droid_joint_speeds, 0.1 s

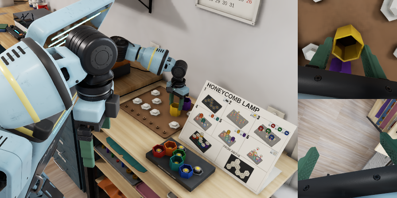R joints 10 139 53 98 -36 105 -134, 350 -254 500, 0 0 -100, 0 100 0, 110. L joints 112 71 -102 77 93 -76 57, 494 555 57, 0 -1 -100, -79 62 -1, 51. Torso joints 433. Base. Camera 509 -712 927, -10 83 -55, 99 15 4

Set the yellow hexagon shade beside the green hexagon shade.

[0.00, 0.00, 0.00, 0.00, 0.00, 0.00, 0.00, 0.00, 0.00, 0.00, 0.00, 0.00, 0.00, 0.00, 0.00, 0.61, 0.000, 0.000, 0.000, 0.00]
